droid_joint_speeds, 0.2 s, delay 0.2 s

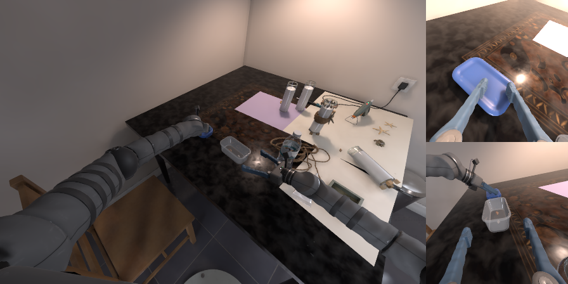R joints 27 45 -53 95 -85 14 -55, 604 -122 822, 63 71 -31, 75 -66 0, 124. L joints 60 16 -72 50 40 -46 60, 832 155 803, 75 -5 -66, -7 -100 0, 45. Camera 100 10 1429, 70 9 -71, 12 -99 0

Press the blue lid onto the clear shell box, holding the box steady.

[0.00, 0.00, 0.00, 0.00, 0.00, 0.00, 0.01, 0.00, -0.31, 0.41, 0.06, 0.97, -0.16, -0.51, 0.50, 0.64]
